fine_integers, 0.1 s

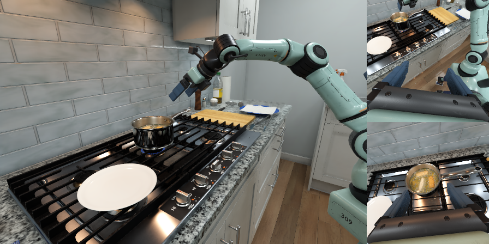R 512 -430 257, 55 -50 -67, -68 -73 0, 94. L 287 65 345, 7 -75 -65, -100 -1 -9, 94. Camera 612 258 372, -14 -94 -31, -99 16 -2
51162,-43032,25735,24452,-9593,10952,9374,28726,6491,34459,17162,-17618,8779,9400

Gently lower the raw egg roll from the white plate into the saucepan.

50962,-42964,25834,24470,-9609,10900,9374,28757,6488,34438,17170,-17620,8778,9400
